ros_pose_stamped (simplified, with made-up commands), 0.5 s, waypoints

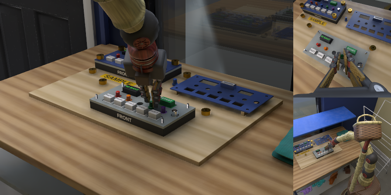R 603 324 74, 37 43 -83, 70 -71 -5, 11. Base. Camera -6 -603 589, 49 76 -42, 83 -55 -3
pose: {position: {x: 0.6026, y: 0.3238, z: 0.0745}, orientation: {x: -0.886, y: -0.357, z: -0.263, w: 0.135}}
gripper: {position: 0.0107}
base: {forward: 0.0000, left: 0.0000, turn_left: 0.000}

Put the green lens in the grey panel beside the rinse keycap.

pose: {position: {x: 0.5986, y: 0.3235, z: 0.0717}, orientation: {x: -0.873, y: -0.360, z: -0.302, w: 0.131}}
gripper: {position: 0.0078}
base: {forward: 0.0000, left: -0.0004, turn_left: 0.000}
